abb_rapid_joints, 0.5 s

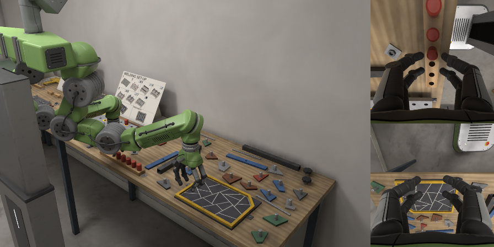R joints 59 -29 92 50 119 149 -30, 276 -524 156, 0 0 -100, 0 100 0, 44, tips 18 -30 146, 18 30 147, -18 30 147, -18 -30 147. L joints -31 -45 85 63 45 -127 75, 357 34 62, 0 1 -100, -100 2 0, 34, tips 18 25 147, 18 -25 147, -18 -25 147, -18 25 146. Torso joints 787. Base. Camera -521 -1189 873, 69 60 -41, 65 -76 0
T_ROB_R: MoveAbsJ [59.0,-29.1,92.1,50.2,118.8,149.1,-30.1], vmax, fine, tool0;
T_ROB_R: g_MoveTo 43.7;
T_ROB_R: Set_thumb [18.4,-30.0,146.5];
T_ROB_R: Set_index [18.4,29.7,146.6];
T_ROB_R: Set_middle [-18.4,29.7,146.6];
T_ROB_R: Set_ring [-18.4,-29.9,146.6];
T_ROB_L: MoveAbsJ [-30.7,-45.3,84.6,62.5,45.0,-127.4,74.7], vmax, fine, tool0;
T_ROB_L: g_MoveTo 33.8;
T_ROB_L: Set_thumb [18.3,24.9,146.8];
T_ROB_L: Set_index [18.4,-25.0,146.7];
T_ROB_L: Set_middle [-18.4,-24.6,146.6];
T_ROB_L: Set_ring [-18.4,24.6,146.4];
Set_torso [786.7];
Set_base [0.0,0.0,0.0];

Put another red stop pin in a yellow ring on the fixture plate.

T_ROB_R: g_MoveTo 43.8;
T_ROB_R: Set_thumb [18.4,-29.5,146.8];
T_ROB_R: Set_index [18.4,30.0,146.6];
T_ROB_R: Set_middle [-18.4,30.0,146.6];
T_ROB_R: Set_ring [-18.4,-30.2,146.6];
T_ROB_L: MoveAbsJ [-30.4,-44.4,82.0,62.5,43.4,-124.4,72.6], vmax, fine, tool0;
T_ROB_L: g_MoveTo 33.9;
T_ROB_L: Set_thumb [18.3,25.5,146.2];
T_ROB_L: Set_index [18.4,-25.1,146.2];
T_ROB_L: Set_middle [-18.4,-24.5,146.6];
T_ROB_L: Set_ring [-18.4,24.4,146.4];
Set_base [-0.1,0.0,0.0];
